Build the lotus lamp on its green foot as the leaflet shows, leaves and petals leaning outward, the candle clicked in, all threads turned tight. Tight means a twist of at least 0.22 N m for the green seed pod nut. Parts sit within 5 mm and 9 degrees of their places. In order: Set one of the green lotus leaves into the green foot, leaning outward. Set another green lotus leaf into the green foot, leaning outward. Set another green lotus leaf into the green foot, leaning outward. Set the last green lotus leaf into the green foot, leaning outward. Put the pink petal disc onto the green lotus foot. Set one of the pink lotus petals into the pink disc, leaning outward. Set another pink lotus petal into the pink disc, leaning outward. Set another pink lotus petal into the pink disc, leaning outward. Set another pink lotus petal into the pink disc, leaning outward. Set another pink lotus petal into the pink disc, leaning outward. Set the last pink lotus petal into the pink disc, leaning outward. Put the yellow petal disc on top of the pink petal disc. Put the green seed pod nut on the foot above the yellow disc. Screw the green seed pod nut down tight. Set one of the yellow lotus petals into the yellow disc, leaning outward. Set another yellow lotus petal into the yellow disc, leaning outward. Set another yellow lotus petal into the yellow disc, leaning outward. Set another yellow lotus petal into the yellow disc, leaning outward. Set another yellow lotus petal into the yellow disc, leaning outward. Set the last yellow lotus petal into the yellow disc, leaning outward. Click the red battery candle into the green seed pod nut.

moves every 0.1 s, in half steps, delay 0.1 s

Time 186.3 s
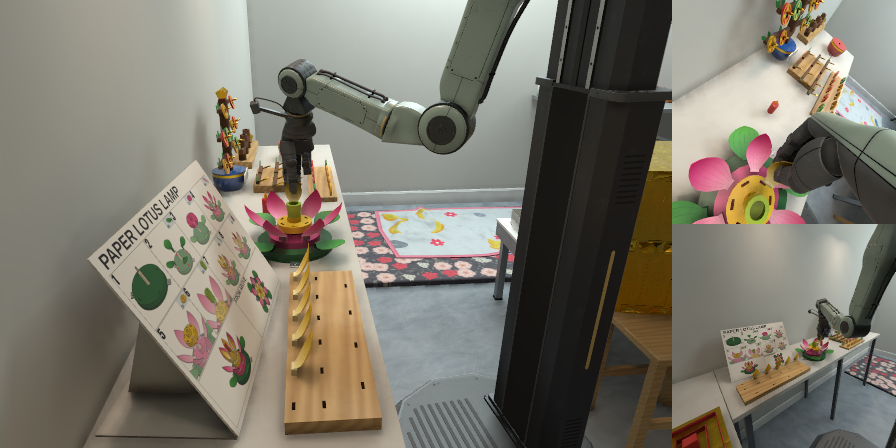C522 R476593543503593465490536593000t519549649i530565650m508564650r486552568e559547501

R499498494506496503500
R499498489511494508500
R498502492508496507500
R498506496
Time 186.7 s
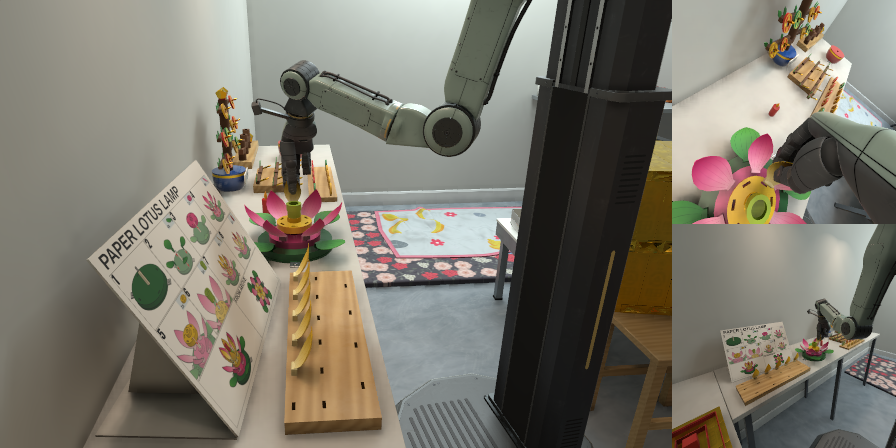C522 R476593541501595469486531594000t519549649i530565650m508564650r486552568e561548500

R501508502
R506510503
R501508502
R494506497
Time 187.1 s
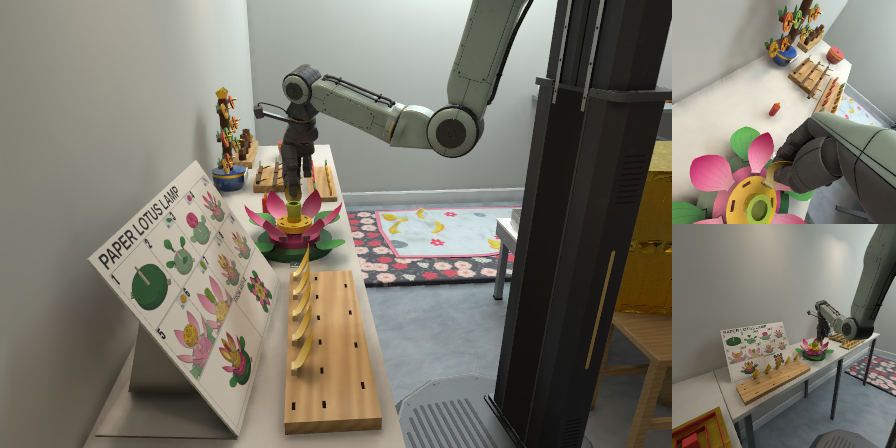C522 R476595542501595470486530594000t519549649i530565650m508564650r486552568e563548499

R496508493
R503510494
R504506495
hold
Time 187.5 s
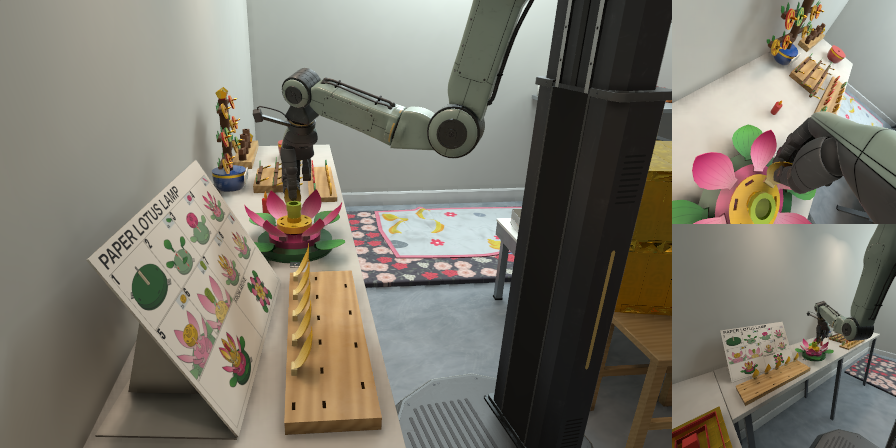C522 R476596541501595470486530594000t519549649i530565650m508564650r486552568e563548499

hold
hold
hold
R502508499t500503499i500498499m500499499
R502516499t501500500i500499500m500499500
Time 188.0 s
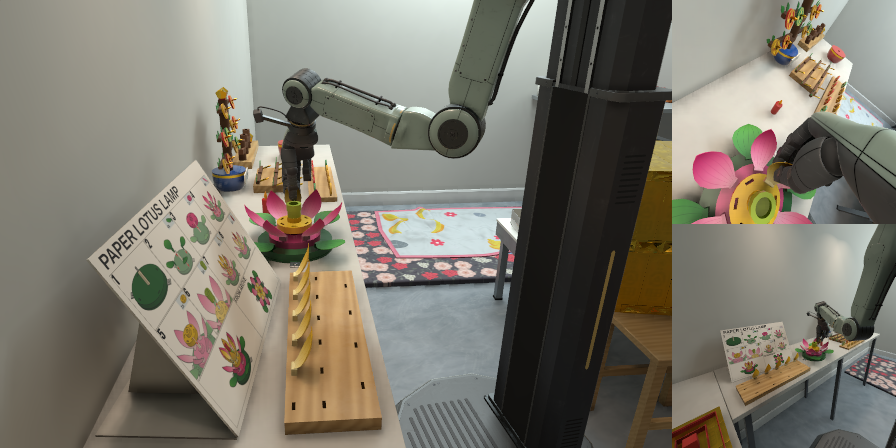C522 R476596540501595470486530594000t519549649i530565650m508564650r486552568e563548499

R502512499t500499500i500501500m500501500
hold
Rt500499500i500502500m500501500
R500498500m500502500
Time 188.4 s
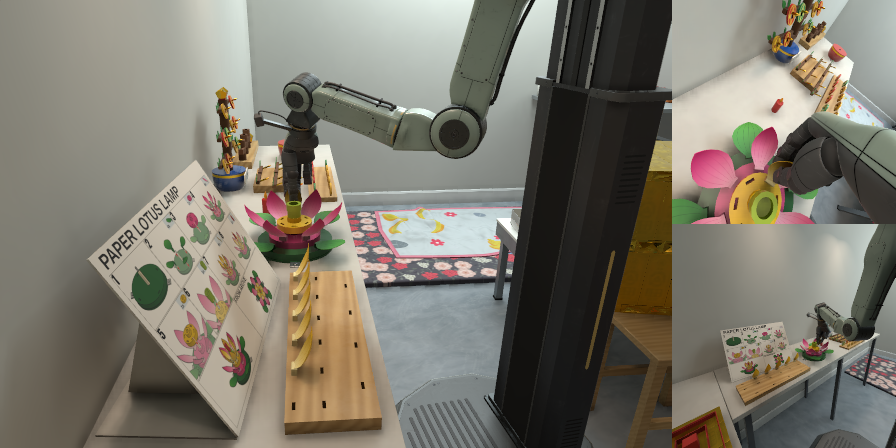C522 R477599540501595470486530594000t520547649i530566650m508566650r486552568e564549498

Rt500495500i500505500m500505500r500500501
R500494500t500491500i500508500m500508500r500498505
R501474502m500507500r500499506
R499452503i500504500r500499506
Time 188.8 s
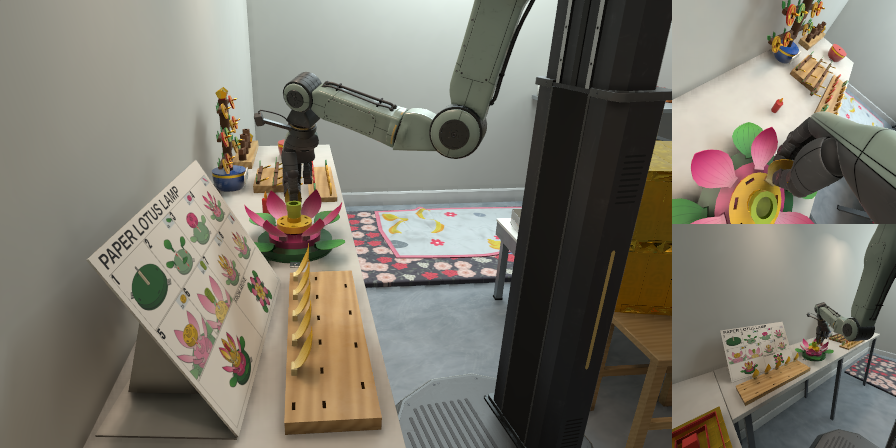C522 R477598540501595470486530594009t520543649i530571650m508570650r486552569e564549498

R500444504r500499506
R500444504r500498505
R497444504r500498504
R497448504
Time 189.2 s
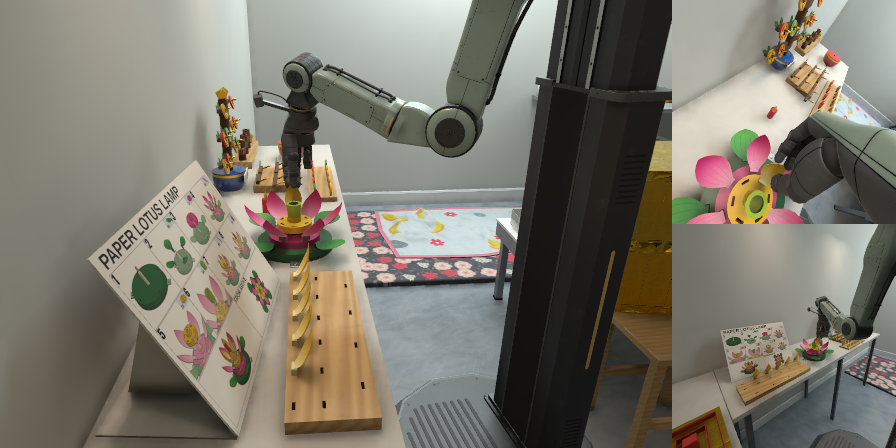C522 R477587541500595470486530594017t520538649i530575650m508574650r486550577e562548499

R501470502
R500490500r500500501
hold
hold
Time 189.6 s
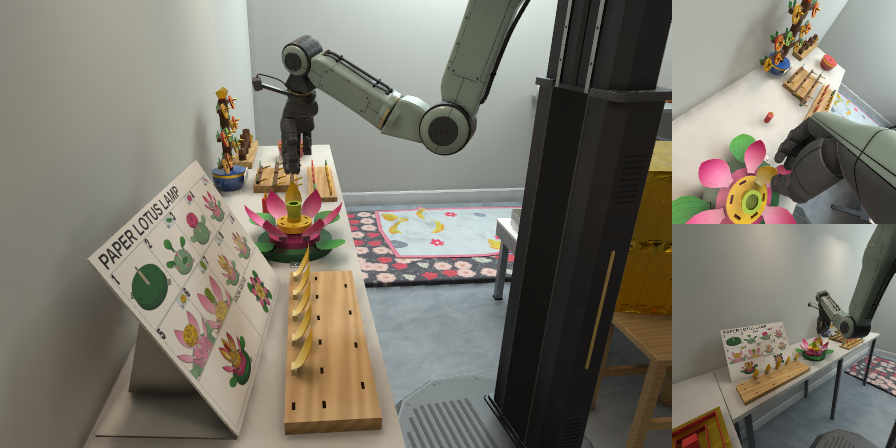C522 R477580542501595470486530594018t520538649i530575650m508575650r486548579e559547500

hold
R500492500e500492500
R500476500e500476500
R500462500e500462500
R500452500e498458501
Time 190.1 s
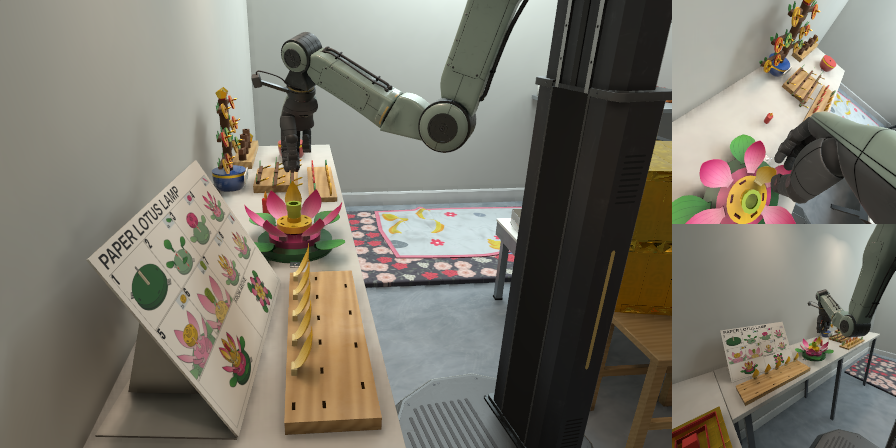C522 R476577541501595470486530594018t520538649i530575650m508575650r486548580e559545501

R500450500e496458502
R500454500e498460501
R500460500e500460500
R500462500e500460500
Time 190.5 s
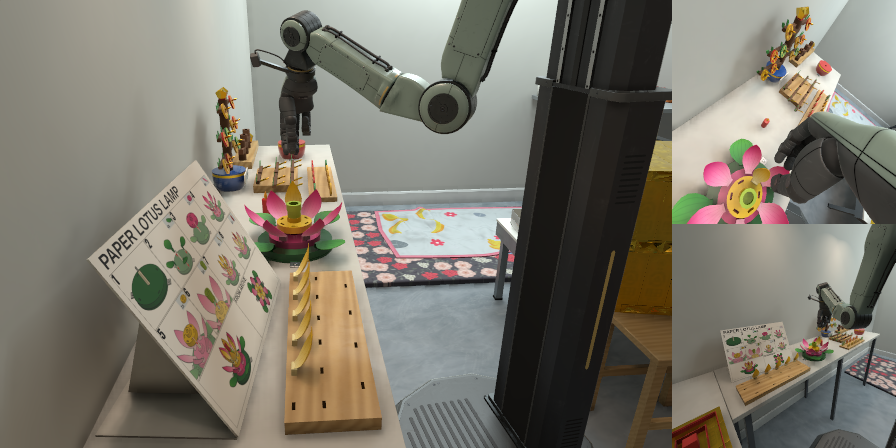C522 R476566542501595470486530594018t520538649i530575650m508575650r486548580e558536501

R500460500e500460500
R500460500e500460500
R500464500e502460499
R502478499e505464497
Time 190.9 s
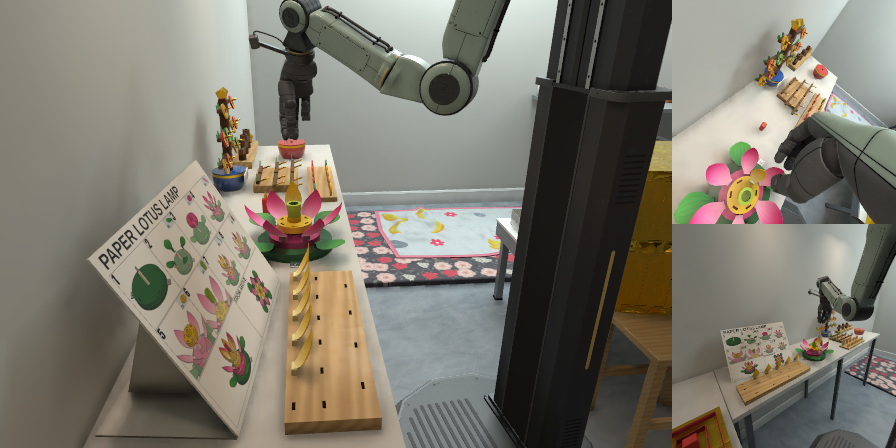C522 R476557542501595470486530594018t520538649i530575650m508575650r486548580e558527501

R502492499
hold
hold
hold
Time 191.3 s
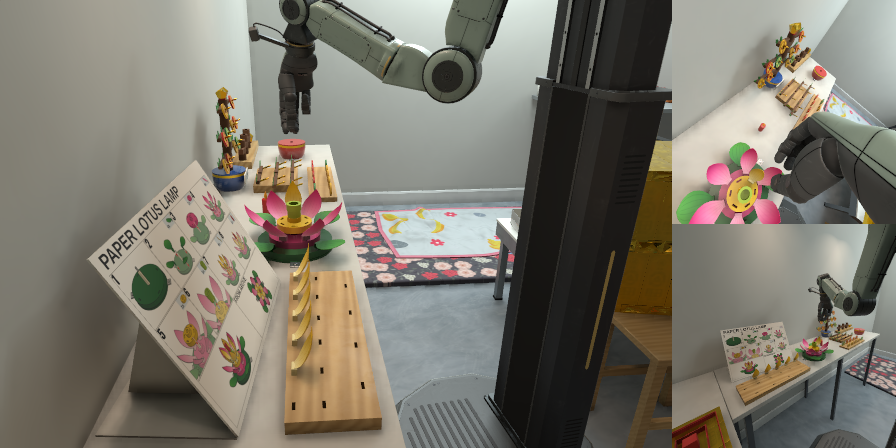C522 R477555541501595470486530594018t520538649i530575650m508575650r486548580e559522501

hold
B494500500
B482500500
B469500499
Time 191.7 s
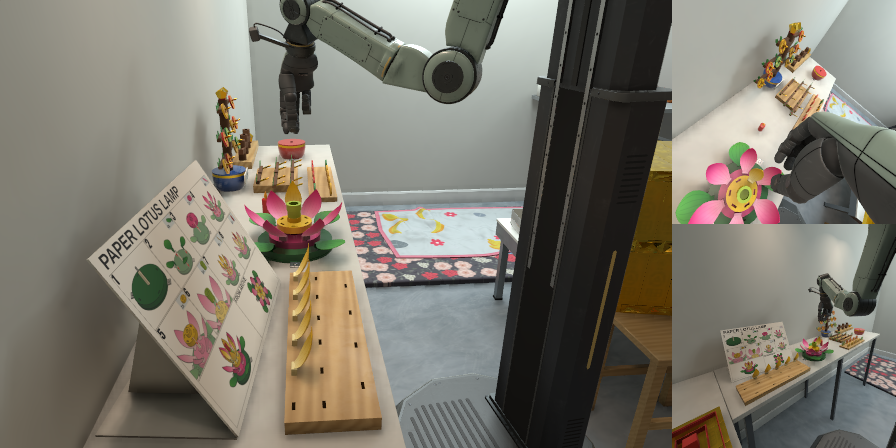C522 R478555542501595470486530594018t520538649i530575650m508575650r486548580e560523501

B463500499
B466500499
B478500499
hold
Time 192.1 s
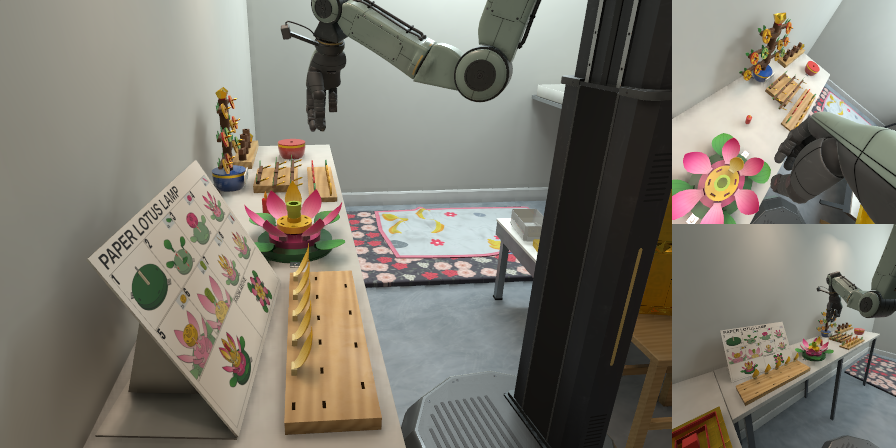C522 R494554545500595470486530594018t520538649i530575650m508575650r486548580e574523504

R485506497
hold
hold
hold
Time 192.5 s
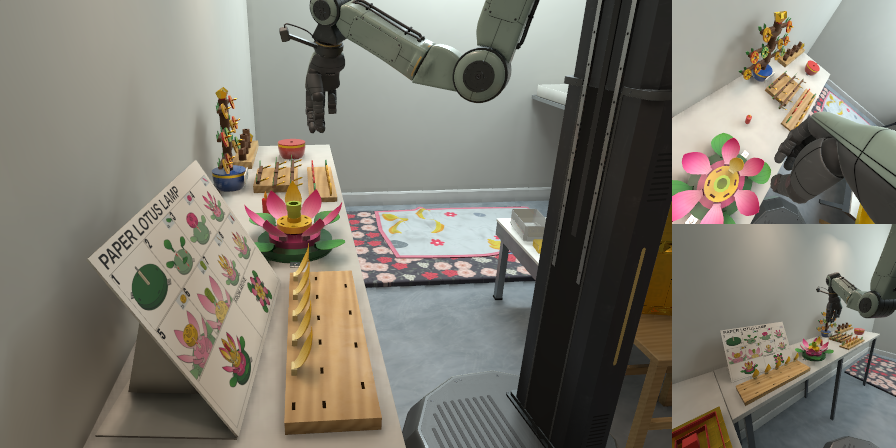C522 R492555545501595470486530594018t520538649i530575650m508575650r486548580e576523504

hold
hold
hold
hold
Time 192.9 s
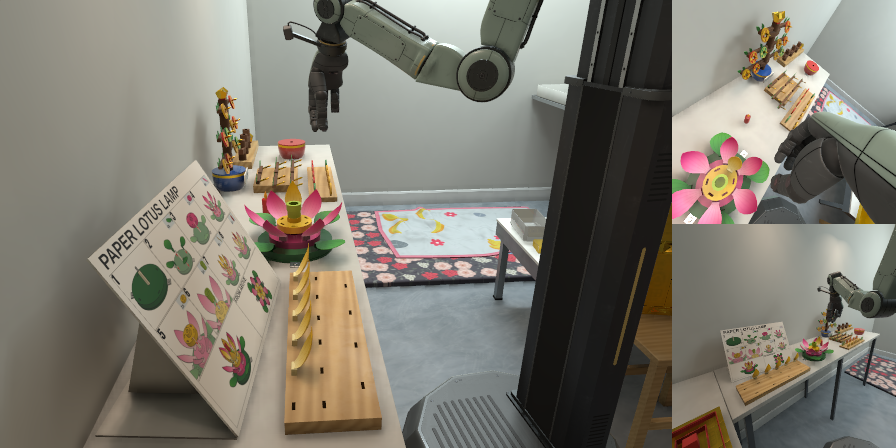C522 R493555545501595470486530594018t520538649i530575650m508575650r486548580e576523504

hold
R500508487494508501500
R492520468488518502500
R482536441479530502500
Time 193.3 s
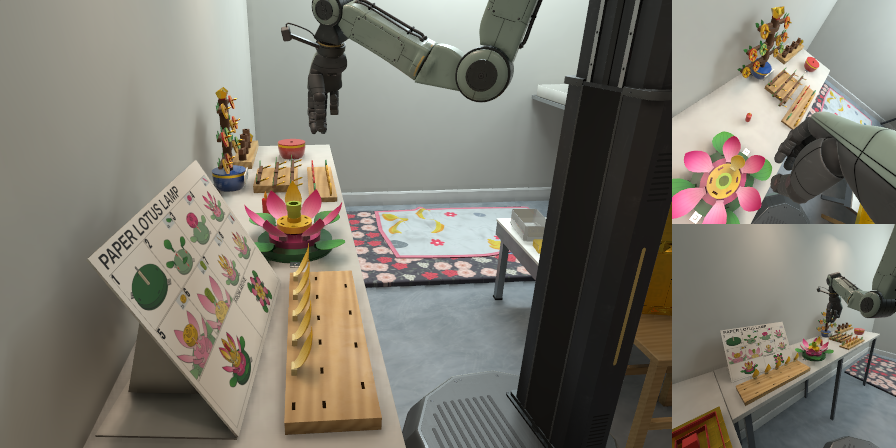C522 R493556543499594467490533594018t520538649i530575650m508575650r486548580e575522504

R478548421470542500500
R480554411466548496500
R485552408467552493500
R491550410470554486500
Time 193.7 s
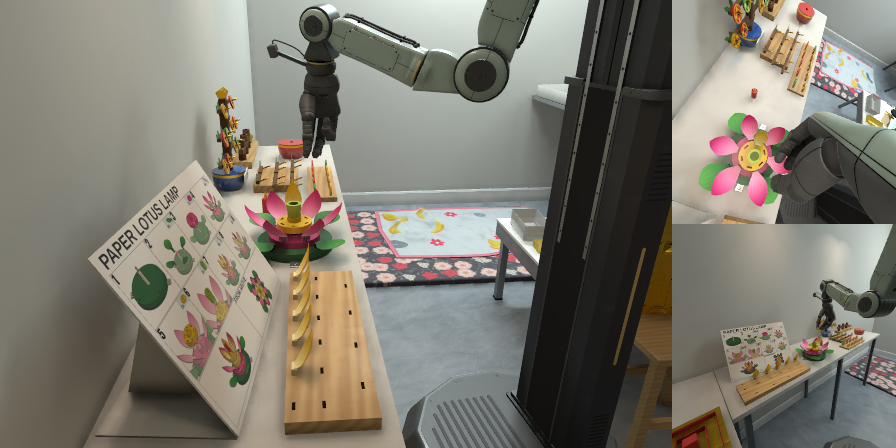C522 R488566525486585449519552583018t520538649i530575650m508575650r486548580e574522503

R495550410474554480500
R498548411477554478500
R500546411479554477500
R505544411481552474500
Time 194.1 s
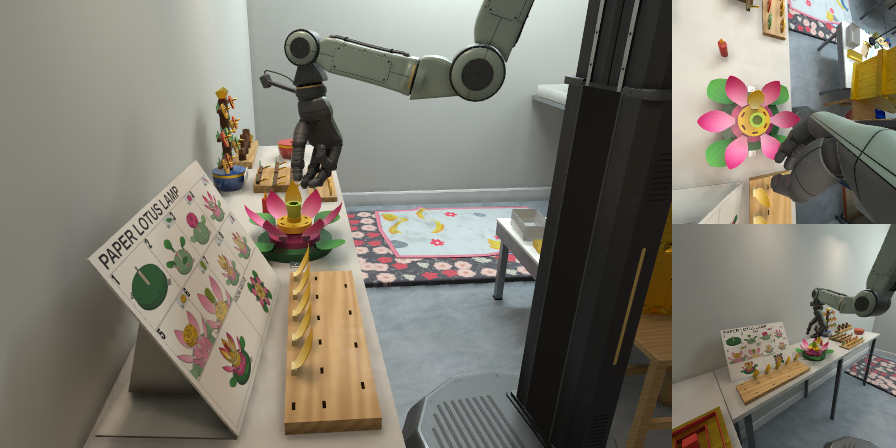C522 R486577505475578443557560556018t520538649i530575650m508575650r486548580e571522501

R508544412485552467500
R511540415489552463500
R511540419492548459500
R509542436495536462500
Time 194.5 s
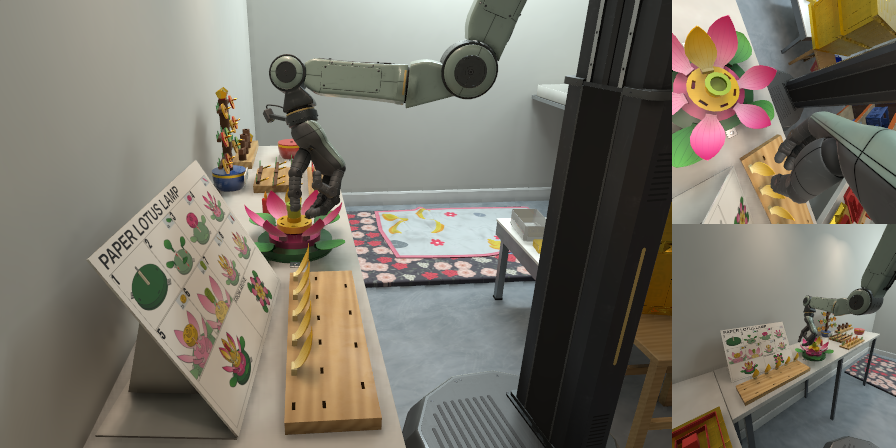C522 R488586486472580446587545522018t520538649i530575650m508575650r486548580e565520498

R504542457497522470500
R502536478498510483500
R502524495
R500512500
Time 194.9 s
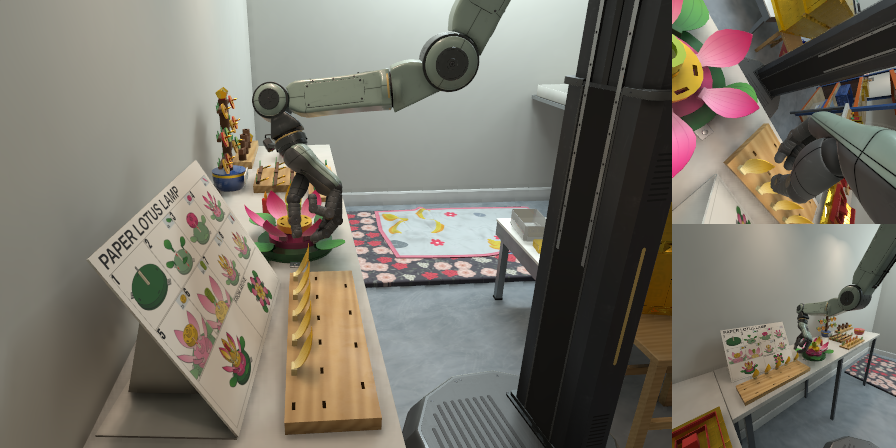C522 R489595478480583449596528508018t520538649i530575650m508575650r486548580e556516497

hold
R500500500
hold
hold
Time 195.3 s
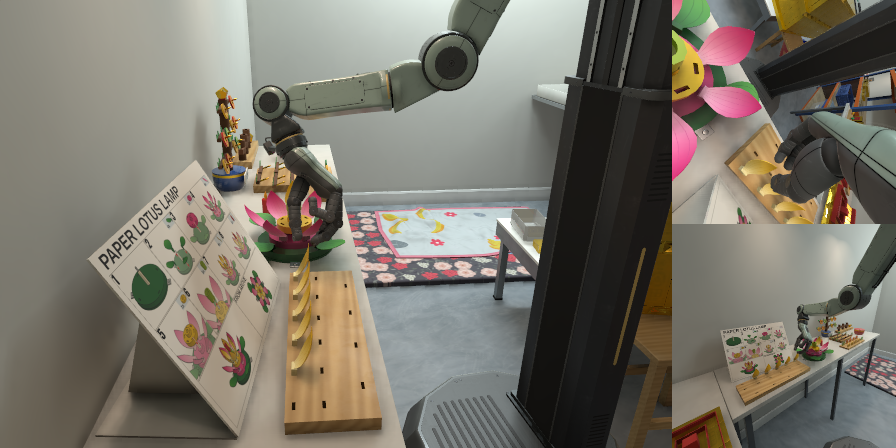C522 R489596478479583448596528508018t520538649i530575650m508575650r486548580e556516497

hold
R497530499500502500500t500505500i500496500m500497500
R493558499t500506500i500494500m500495500
R495560498t500506500m500495500
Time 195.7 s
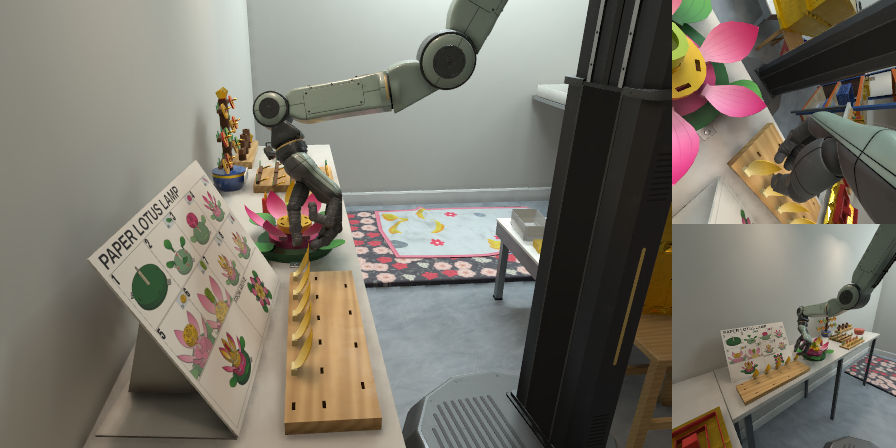C522 R489601477479583448596528507014t520540649i530573650m508573650r486548580e554516497

R496548500t500506500i500494500m500495500
R500526500t500505500i500494500m500495500
Rt500505500i500494500m500495500
Rt500504500i500495500m500495500
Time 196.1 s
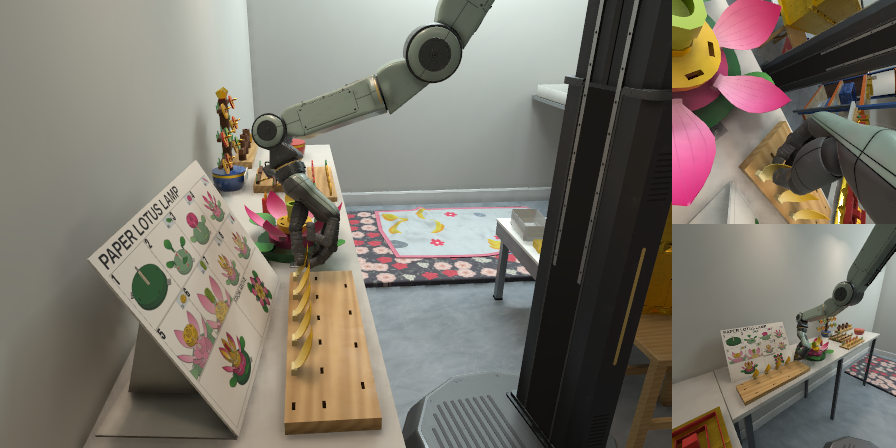C522 R488609477479583448596528507000t520547649i531566651m508567650r486548580e548513497

Rt500503498i500498499m500499499
Rt500507497i499497498m499498498r500500497
Rt500509496i499497498r500500496
hold
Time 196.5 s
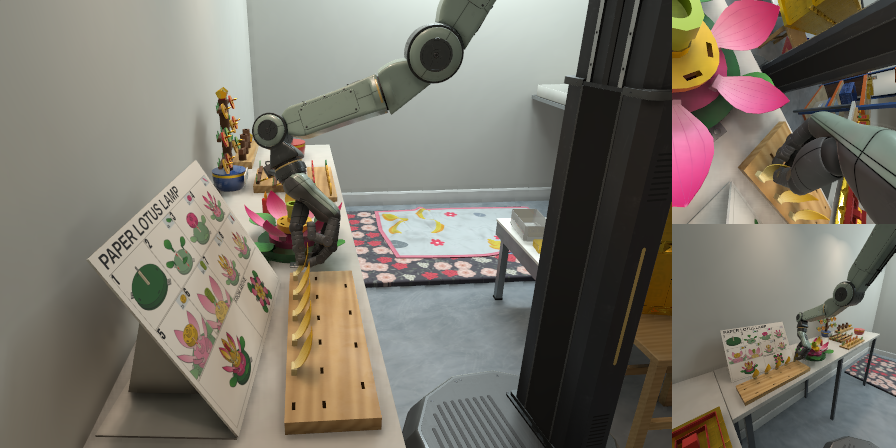C522 R488609477479583448596528507000t520548649i531564650m508565649r486549578e549513497

Rt501507498i499496499m500497499r500500497
R500494500r500500497
R500488500r500500497
R500480500r500501497
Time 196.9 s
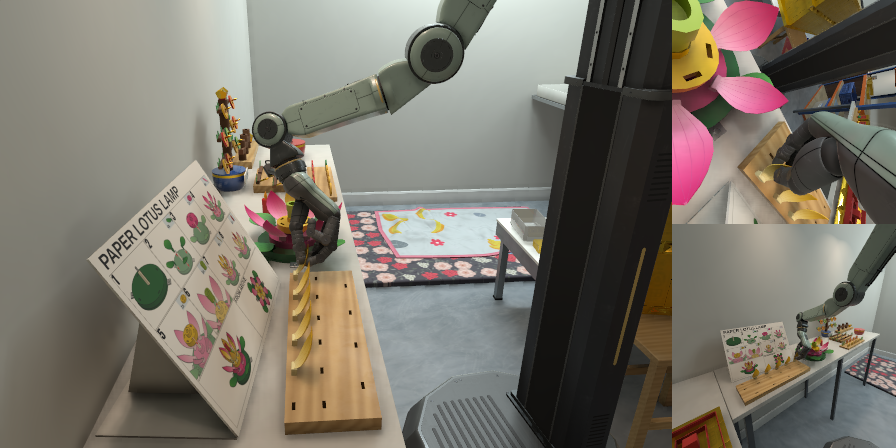C522 R488608477479583448596528507000t519549648i530564650m508565649r486549574e549513497

R500474500r500501497
R493470504499496503500
R484468508499488507500m500498499r500501497
R464456517500472518500
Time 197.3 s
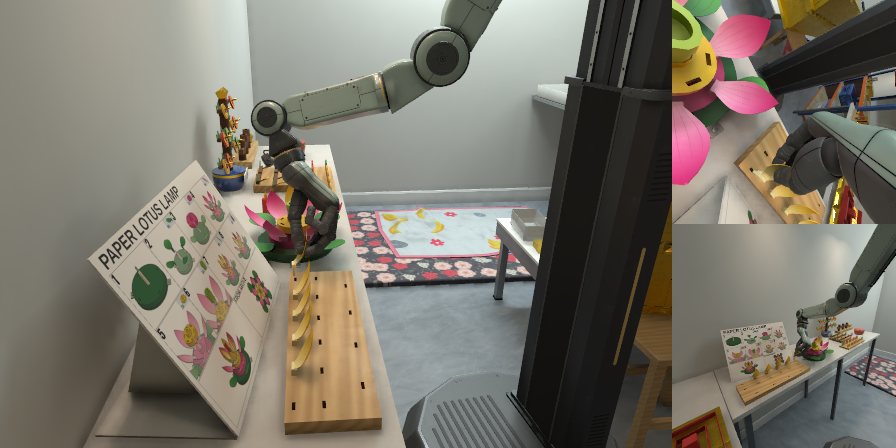C522 R487602478479583448595530509000t519549648i530564650m508565649r486550571e552514497

R445442525499456528500
R437438531501444531500r500501498
R437442536502436533500
R443450537504432532500
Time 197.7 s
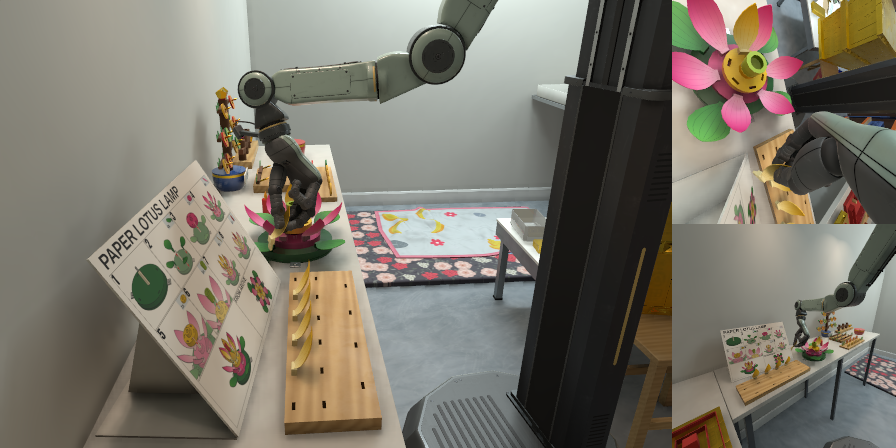C522 R476590484482579441578548541000t519549648i530564650m508565649r486551568e550513497

R452460537506434528500
R461470537509434525500
R466478538511432521500
R471484540512430518500
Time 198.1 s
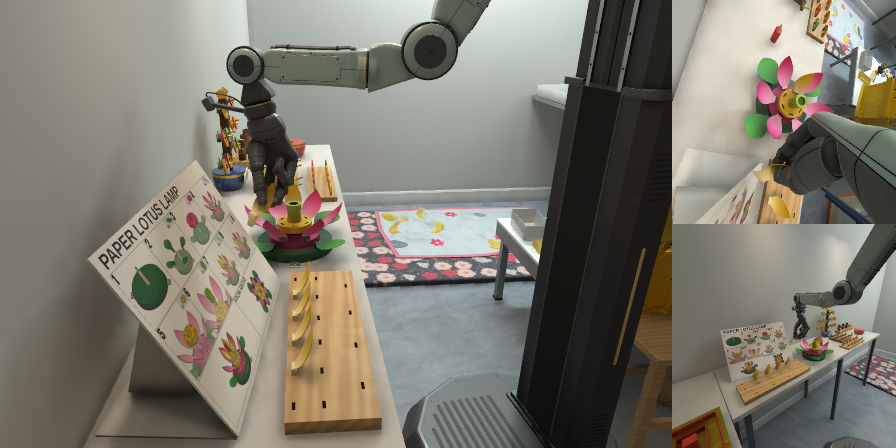C522 R466582492498579439536558573000t519549648i530564650m508565649r486551567e546511498

R476486540515432515500
R480490543517430511500
R483494545518430508500
R487498548521430505500
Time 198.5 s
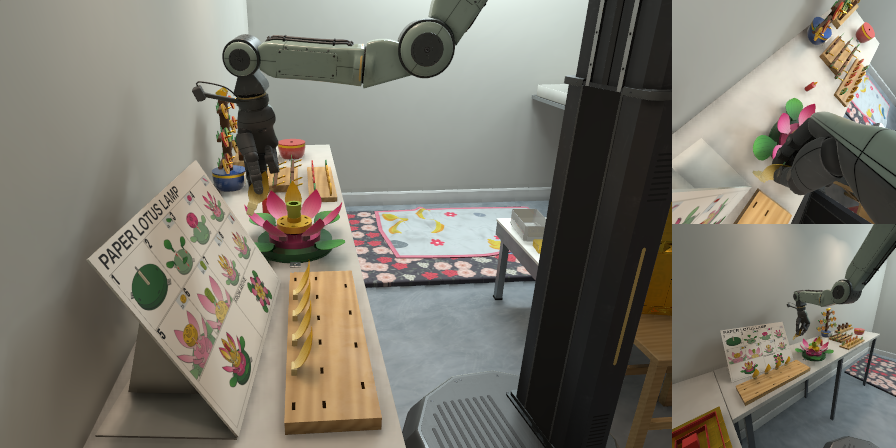C522 R462579502520586453487550586000t519549648i530564650m508565649r486551567e545510498

R489502551524428503500
R495508555527426499500
R501516556529426496500
R505528561532426492500
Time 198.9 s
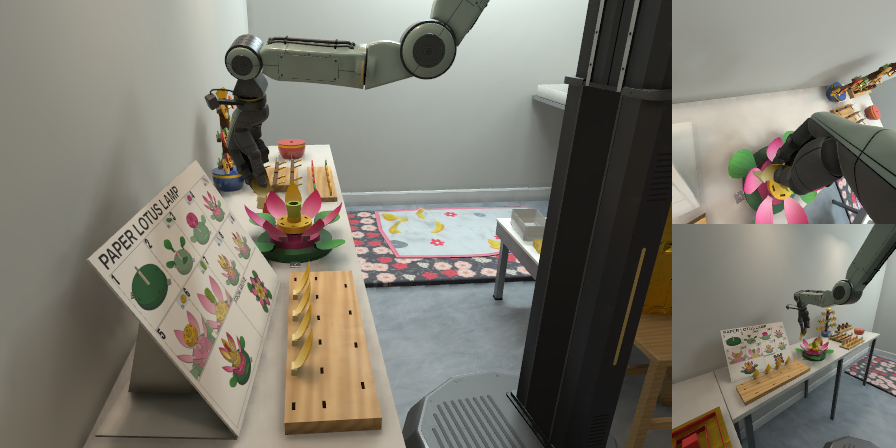C522 R461580515538591486442536573000t519549648i530564650m508565649r486551567e546511498

R511538562535426488500
R513546554532436488500
R514550543526450489500
R510540524517472493500
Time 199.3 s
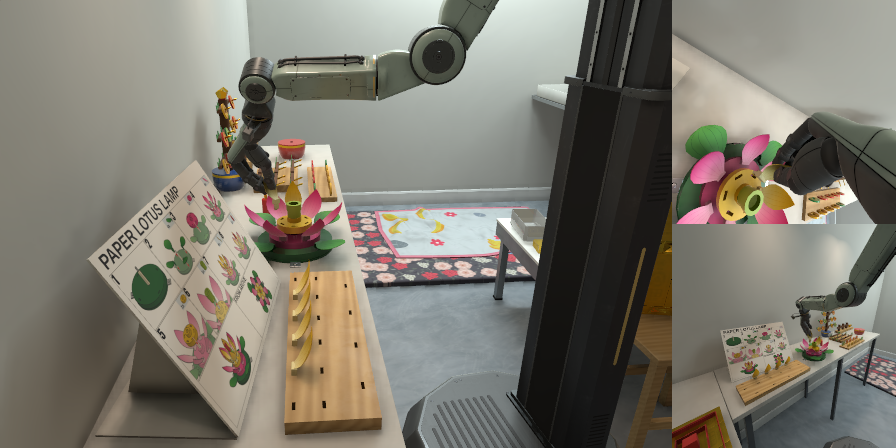C522 R463588529543586528414529543000t519549648i530564650m508565649r486551567e550514498

R505526509508488498500
R501514502
Rt502507498i499495498
hold
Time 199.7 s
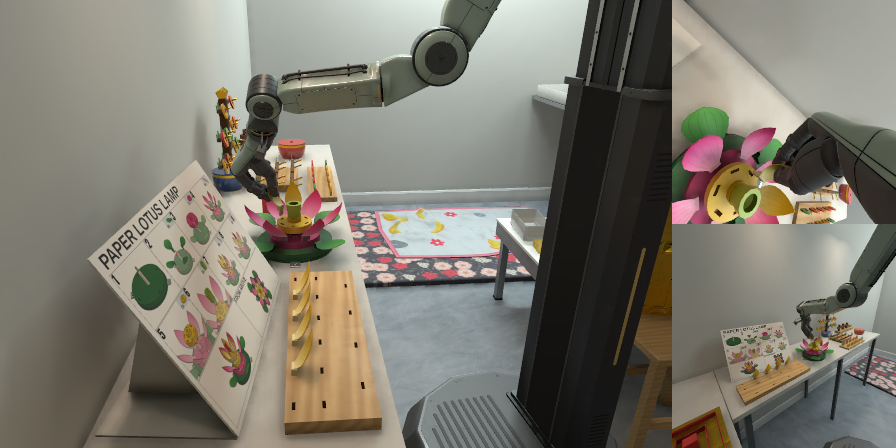C522 R464592532542583537411529536000t519549648i530564650m508565649r486551567e551514498

R502500499
hold
hold
hold
R504500495506502508500
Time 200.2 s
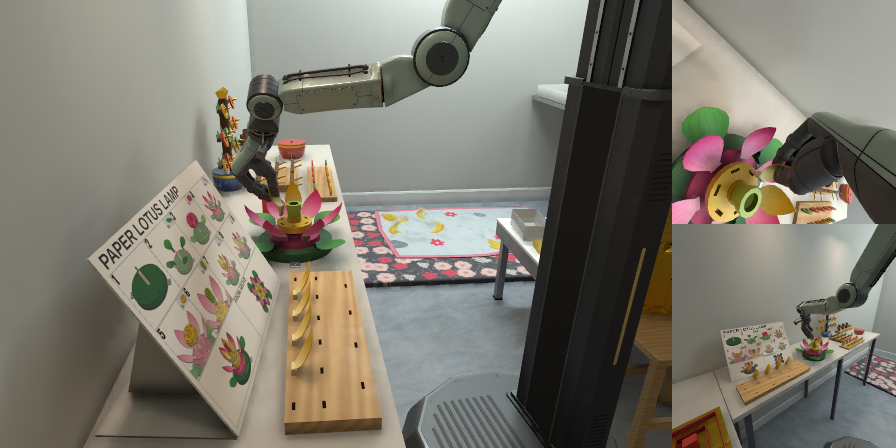C522 R464592532542583537411528536000t520548649i530564650m508565649r486551567e552514498

R507500492510506515500
R507504492508504511500
R503508496
R500510504
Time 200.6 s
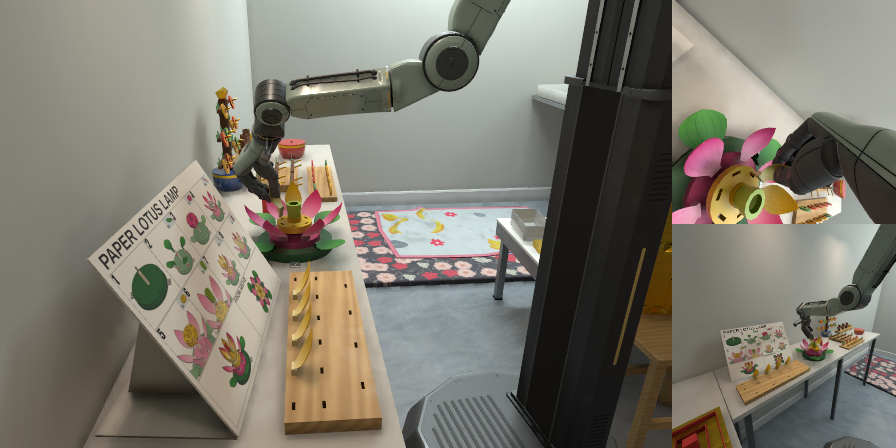C522 R465593531536584540411520540000t520548649i530564650m508565649r486551567e556516496

R498510510
R499508503
R499504494
R502508495
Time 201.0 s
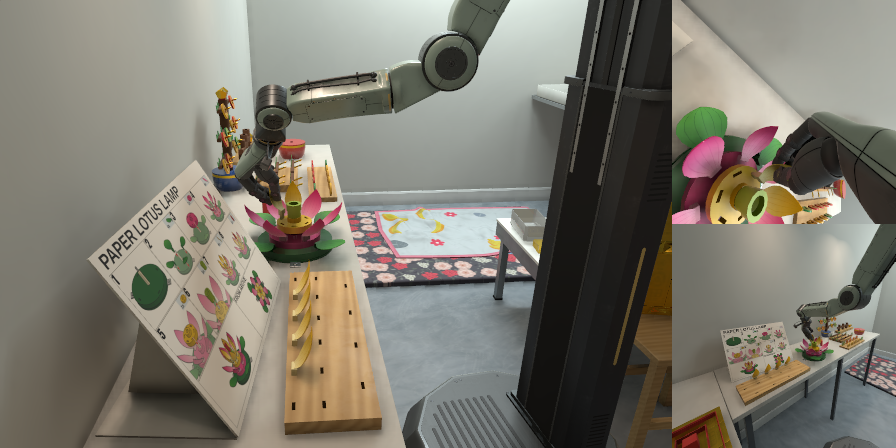C522 R465595532536584540411520540000t520548649i530564650m508565649r486551567e556516497

R504512500
R504508503
hold
hold
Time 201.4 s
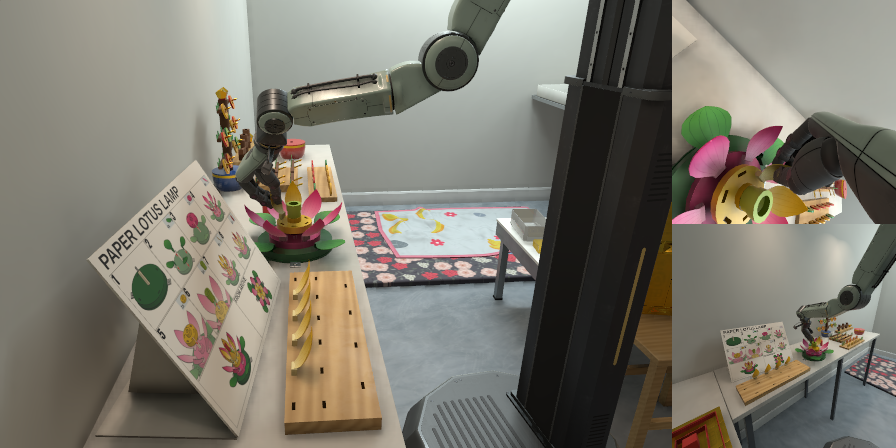C522 R466597531536584540411520540000t520549649i530564650m508565649r486551567e556516497

hold
hold
R500508500t501503499i500498499m500499499
R499516503t499500500i500499500m500500501
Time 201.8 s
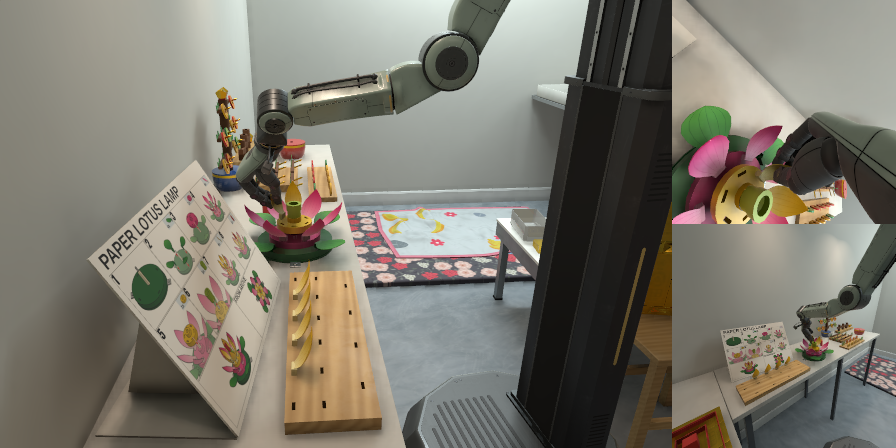C522 R466597531536584540410520540000t520549649i530564650m508565649r486551567e556516497

Rt500499500i500501500m500501500
hold
Rt501499500i500502500m500501499
R502498499m500501500
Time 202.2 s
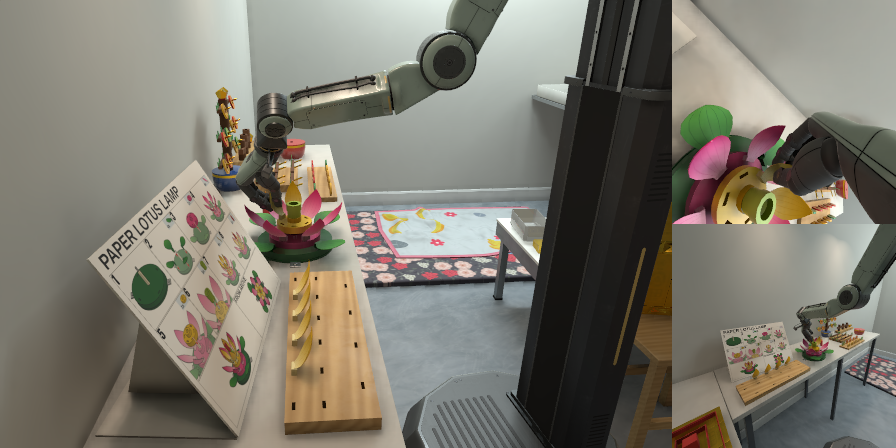C522 R465599532536584540411520540000t519547649i531565650m508566650r486551567e555516497

Rt500495500i500505500m500505500r500500501
R500496500t500491500i500509500m500508500r500498506
R498490501r500499506
R498480501t500495500r500499506
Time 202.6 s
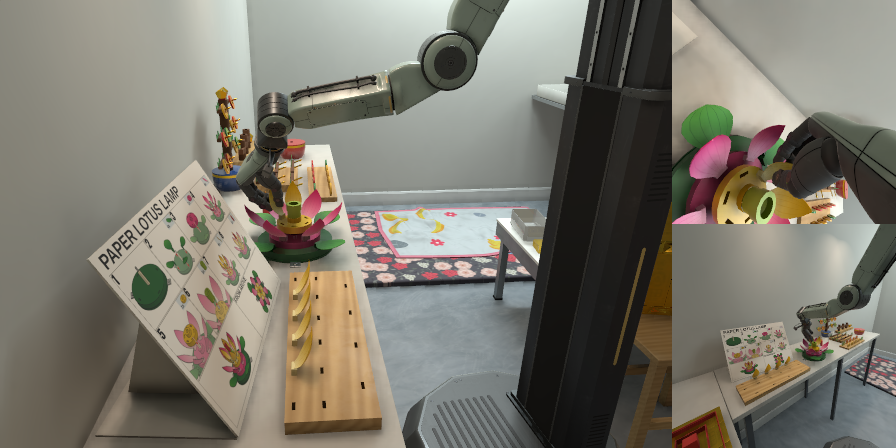C522 R466598531536584540410520540009t520543649i531570650m508571650r486551569e555516497

R500466500r500499506
R498452501r500499506
R496444500r500499504
R496444500499500498500
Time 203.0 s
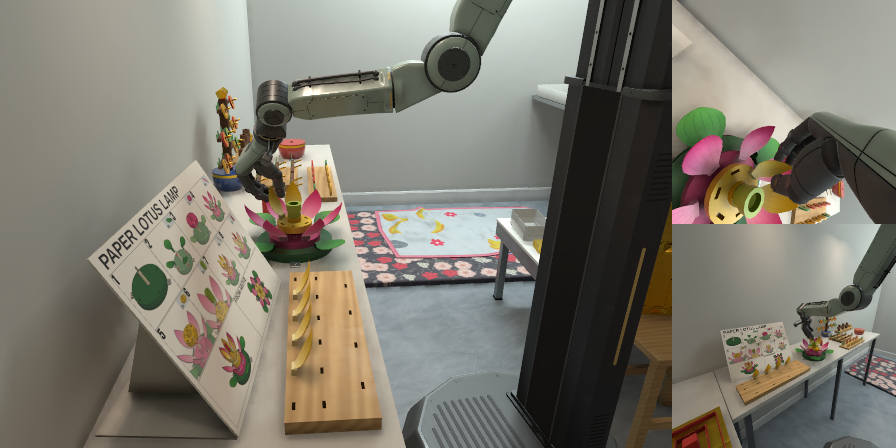C522 R465591532536584540410519540018t520538649i531575650m508575650r486549577e557517497

R499452494501494493500r500500501
R503460485501484486500
R509478466499468473500
R514498450499450460500
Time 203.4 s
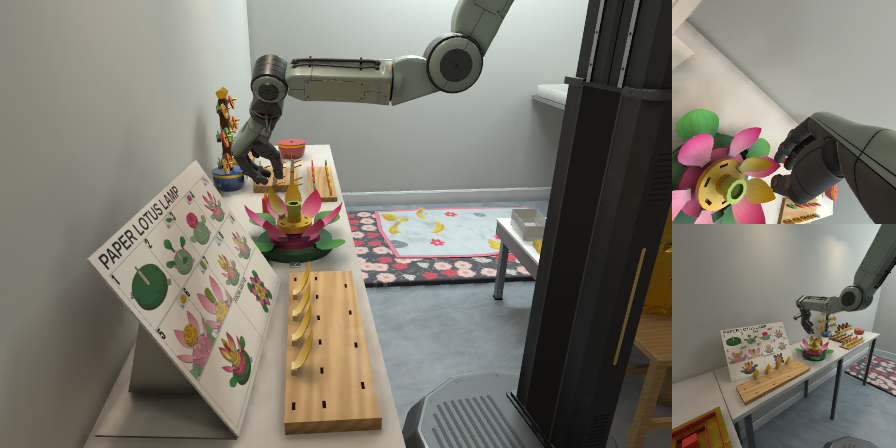C522 R465580530538582543409524534018t520538649i531575650m508575650r486549580e558517496

R519510438499438451500
R522514431498432449500
R523514429496428450500
R526514430494426451500
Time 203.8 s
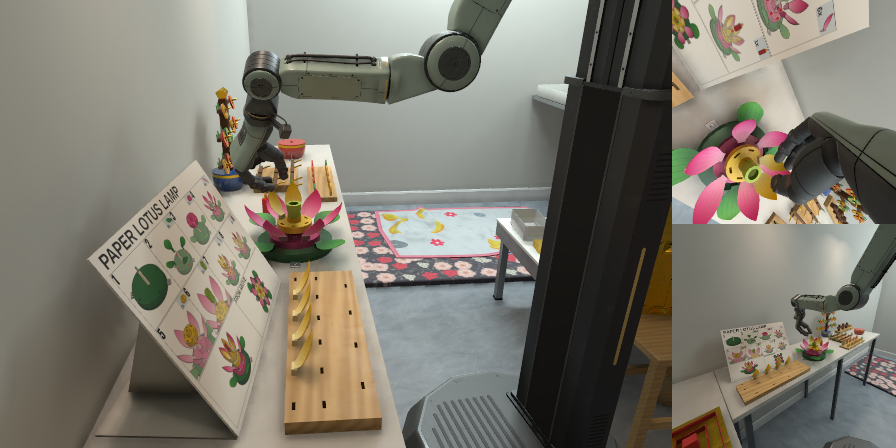C522 R469580518541569560416554494018t520538649i531575650m508575650r486549580e555516493

R527512431492424455500
R531512434490422456500
R531512434489422458500
R531512436487422459500
